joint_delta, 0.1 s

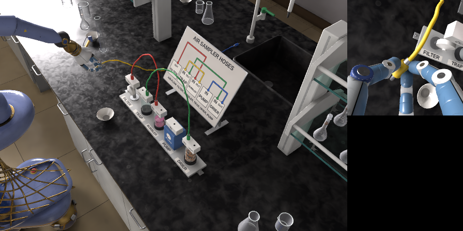R joints 34 16 30 116 -19 20 106, 572 -63 1023, 51 -4 -86, -12 -99 -2, 10, tips 0 -15 149, 7 10 149, -9 8 148. Torso joints 542. Base. Camera 124 -1348 2152, 38 53 -76, 81 -58 0

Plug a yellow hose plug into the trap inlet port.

R555404538542595478462499t500529482i495478492m507480491 B500500500
